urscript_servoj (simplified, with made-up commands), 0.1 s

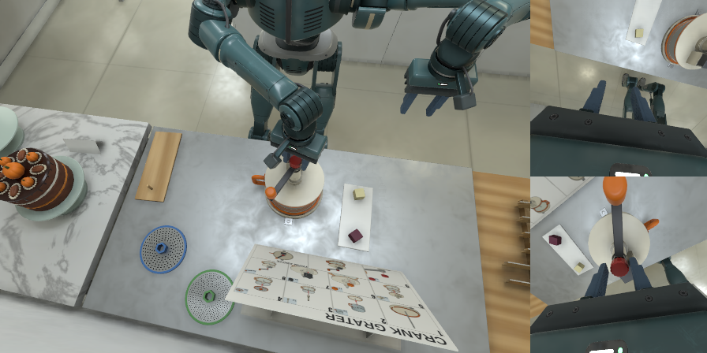R joints 110 -12 -109 43 -61 89 69, 533 78 1022, 1 -1 -100, -28 -96 1, 38. L joints 129 63 -104 102 -68 107 41, 405 330 1110, -1 0 -100, 2 -100 0, 44. Torso joints 354. Base. Camera 839 103 1648, -37 -14 -92, -19 98 -7
right: servoj([1.9138, -0.2110, -1.8946, 0.7580, -1.0688, 1.5614, 1.1982])
right: rq_move(166)
left: servoj([2.2546, 1.1035, -1.8207, 1.7793, -1.1950, 1.8700, 0.7123])
left: rq_move(152)
set_torso([0.354])
set_base([0.000, 0.000, 0.0000])

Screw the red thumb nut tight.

right: servoj([1.8937, -0.2069, -1.8491, 0.7520, -1.1148, 1.5819, 0.7325])
